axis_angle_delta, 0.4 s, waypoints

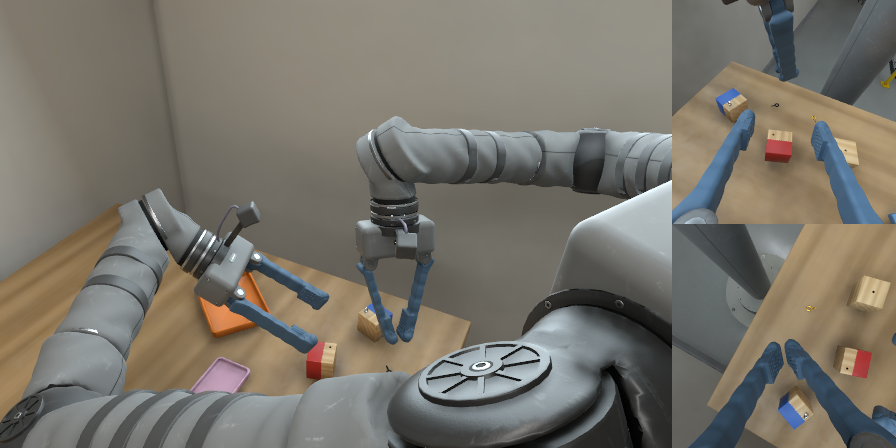R 369 20 98, -33 12 -94, 34 94 0, 4. L 449 116 104, -57 -63 -53, -74 67 0, 70. Camera -35 401 672, 68 -45 -58, -54 -84 3

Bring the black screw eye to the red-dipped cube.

right position: 0.0 -0.3 -8.1; rotation: -0.01 0.12 0.99 1.8; gripper: 0.7
left position: 0.0 0.0 0.0
